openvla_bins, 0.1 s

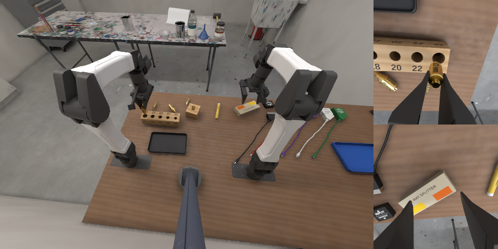R 345 -119 674, 1 51 86, -100 -1 2, 75. L -229 -87 651, -5 52 86, -98 -21 7, 21. Camera 1431, 0 -53 -85

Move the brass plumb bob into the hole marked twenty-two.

128 128 128 128 128 128 255 137 130 127 128 133 130 37
